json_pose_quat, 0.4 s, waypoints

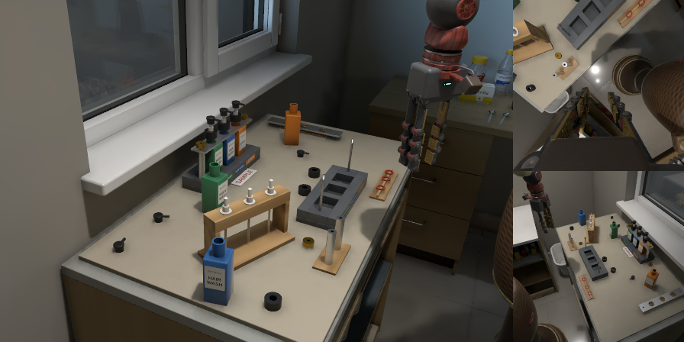R 257 408 254, 0 -1 -100, -30 -96 1, 40. Base. Camera -163 1212 655, 65 -59 -47, -66 -75 3
{"arm": {"position": [0.257, 0.408, 0.254], "rotation": [0.005, 0.989, -0.150, 0.002], "gripper": 0.040}, "base": [0.000, 0.000, 0.000]}

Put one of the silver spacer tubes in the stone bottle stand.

{"arm": {"position": [0.257, 0.407, 0.255]}, "base": [0.051, 0.093, -0.001]}
